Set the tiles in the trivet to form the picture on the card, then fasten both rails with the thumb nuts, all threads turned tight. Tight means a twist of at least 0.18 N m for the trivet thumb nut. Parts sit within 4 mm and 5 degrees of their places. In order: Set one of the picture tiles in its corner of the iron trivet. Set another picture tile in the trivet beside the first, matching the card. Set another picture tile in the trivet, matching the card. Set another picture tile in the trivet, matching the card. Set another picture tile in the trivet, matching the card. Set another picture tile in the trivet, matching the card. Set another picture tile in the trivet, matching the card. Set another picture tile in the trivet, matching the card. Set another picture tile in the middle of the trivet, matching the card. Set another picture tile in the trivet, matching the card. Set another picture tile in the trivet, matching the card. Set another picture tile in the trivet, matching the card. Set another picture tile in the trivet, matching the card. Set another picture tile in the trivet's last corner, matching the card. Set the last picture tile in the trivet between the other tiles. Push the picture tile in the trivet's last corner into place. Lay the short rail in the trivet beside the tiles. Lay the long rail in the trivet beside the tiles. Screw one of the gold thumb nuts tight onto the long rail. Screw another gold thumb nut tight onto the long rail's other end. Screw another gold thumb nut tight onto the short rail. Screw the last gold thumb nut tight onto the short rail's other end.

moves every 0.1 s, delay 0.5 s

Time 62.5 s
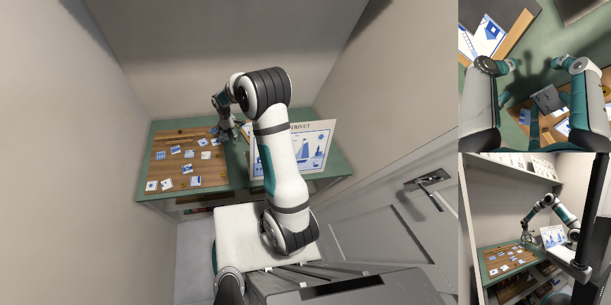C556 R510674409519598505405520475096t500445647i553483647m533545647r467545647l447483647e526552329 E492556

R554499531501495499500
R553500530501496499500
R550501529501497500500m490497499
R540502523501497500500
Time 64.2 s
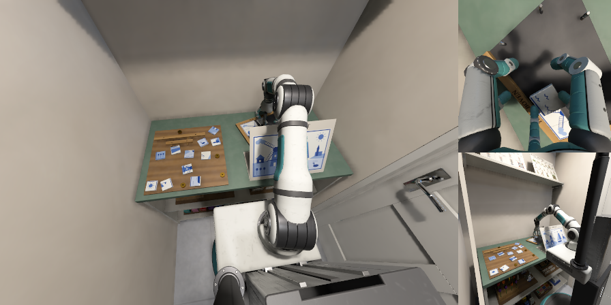C556 R567677444518598509412520458095t500445647i553483647m533545647r467545646l447483647e550572347 E492556

hold
Rr510497499
R500502499
R500507500r510497498
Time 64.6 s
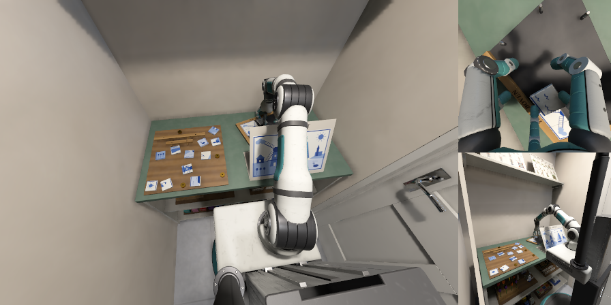C556 R567677444518598509412520458095t500445647i553483647m533545647r467545647l447483647e550571347 E492556

R500510500501499500500
R500509499r510498498
R500507499
R501504499
Rt500496500i503499500m492501499r508501499l497499500
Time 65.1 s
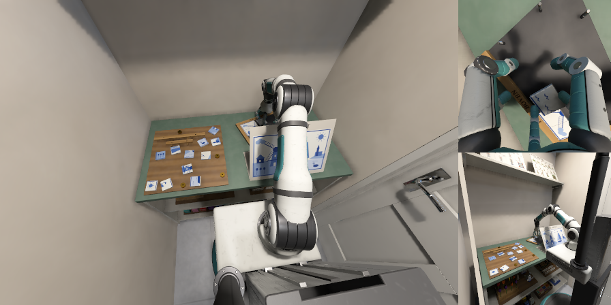C556 R567679444518598509412520458095t500445647i553483647m533545647r467545647l447483647e550573347 E492556

Rt500493500i507498500m495505500r505505500l494498500
Rt500490500i509497500m498509500r502509500l491497500
Rt500493500m498509500r501509500
Rm499507500r501507500
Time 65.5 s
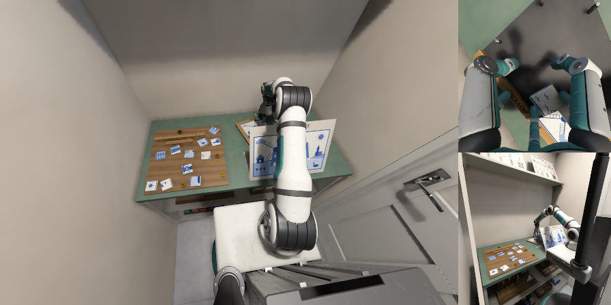C556 R567682444518598510412521457095t500445647i553483647m533545647r467544646l447483647e550574348 E492556

Rm500505500r500505500
Rm500504499r500504500
Rm500503499r499503500
Rm500502499
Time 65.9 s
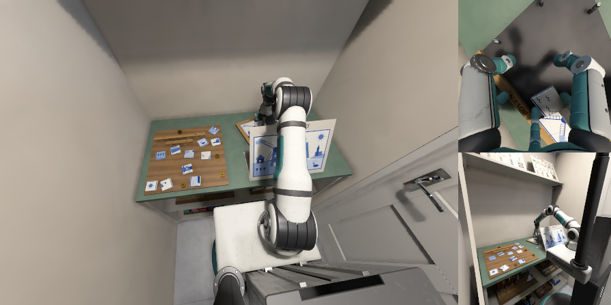C556 R567682444518598510412521457109t500436647i560481647m534552647r466552646l440481647e550574348 E492556

hold
R503497500504500501500m501500500r498499500
R509495500511500505500r497497500
R510494501512500506500m503497501
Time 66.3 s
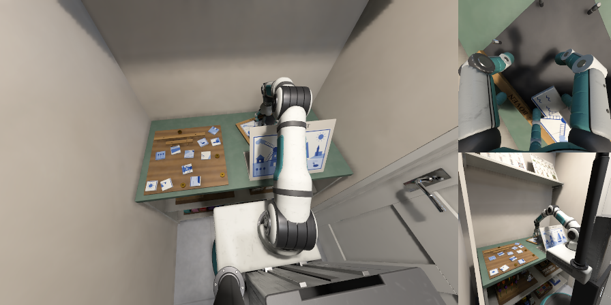C556 R567682444518598510412521457116t500435647i562480647m535556646r465556646l438480647e550574348 E492556

R503496503m503496501
R495499506502500501500r499499500
R491500509
R491499509r500499500
R492498508
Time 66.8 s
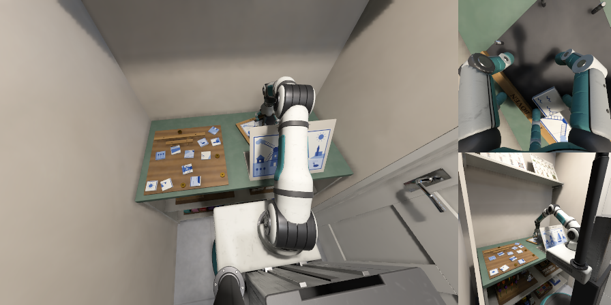C556 R569681445514597519411521459117t500435647i562480647m536557646r463555646l438480647e553568344 E492556

R494498505
hold
hold
Rm497501500
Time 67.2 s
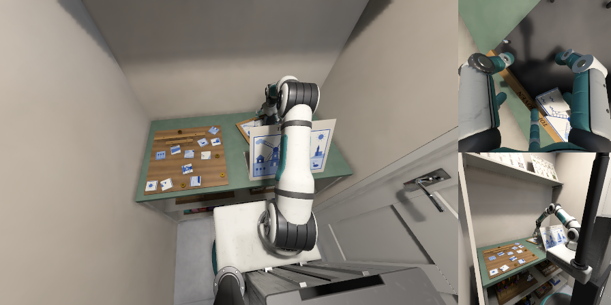C556 R567681448512597522411521460115t500435647i562480647m539553647r461554646l438480647e551570346 E492556

hold
R501499499
R503499497m496502500
R504497495
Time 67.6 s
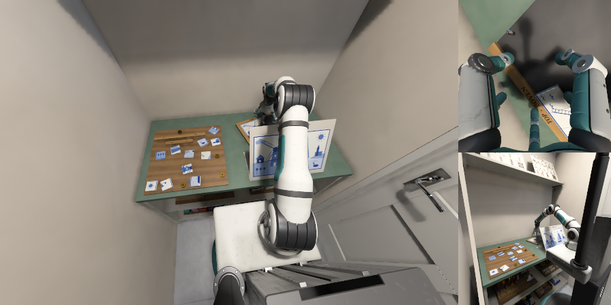C556 R565681450512597522411521459115t500435647i562480647m540552647r461553646l438480647e551572347 E492556

R503493496
R502490498m500499500
R501487498m501499500
R497487495m502499500
R490489490500501500500
R479493481499503500500
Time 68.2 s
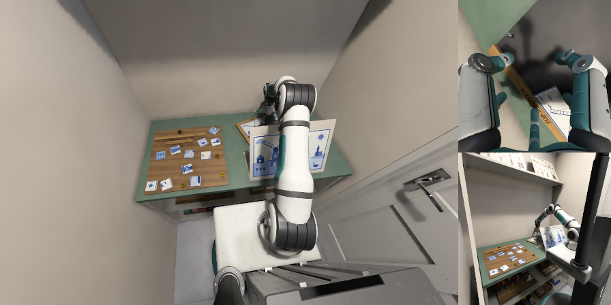C556 R566680449512597523411521460115t500435647i562480647m537554647r461553646l438480647e551570346 E492556

R468495470499507500500
R460497462499510499500
R455498458499511499500
R453499457498512500500
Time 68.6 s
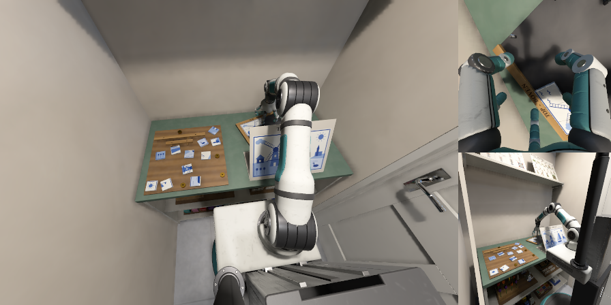C556 R564675447512597523411521460115t500435647i562480647m538553647r461553646l438480647e550566343 E492556

R453499456498514500500
R453499456498515500500
R453499456498516500500
R453499457498516501500
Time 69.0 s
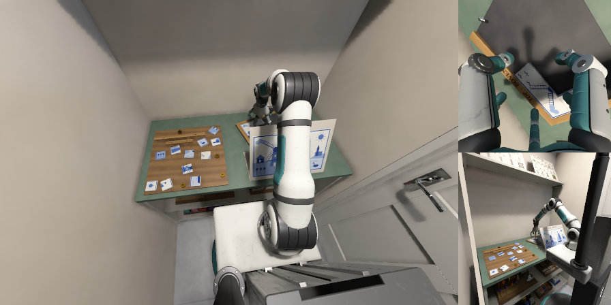C556 R548674432516597520406521472115t500435647i562480647m538553647r461553646l438480647e542555335 E492556

R453499457498517501500
R453499457498517501500
R453499457497518501500
R454500456497518501500
